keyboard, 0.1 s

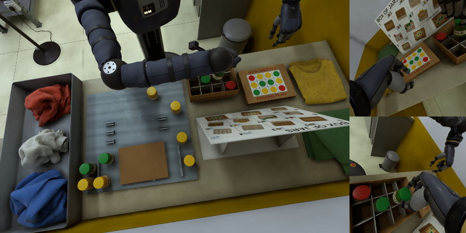R 159 596 381, 2 100 2, 61 -3 79, 24, tips 15 19 124, 15 71 126, 6 45 62, -10 43 56, -22 42 51. L 383 580 496, 0 100 0, -16 0 99, 13, tips 15 -27 124, 15 -66 125, 7 -44 74, -10 -40 66, -22 -39 59. Base. Camera 733, -5 96 28, 100 6 0

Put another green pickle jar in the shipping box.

R> f13 x15
